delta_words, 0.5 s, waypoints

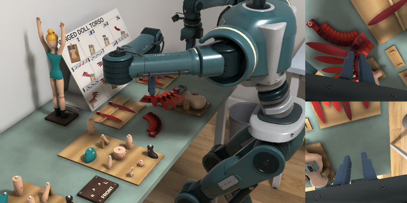R 160 770 1712, 0 100 0, 48 0 88, 22. L 1 799 1448, 1 100 1, -20 -1 98, 11. Base. Camera 909, 0 50 86, 100 -1 0

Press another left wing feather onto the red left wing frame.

R up 1 away 1 tipaway 0 L right 12 down 8 near 2 cw 4 close 2 B500500500
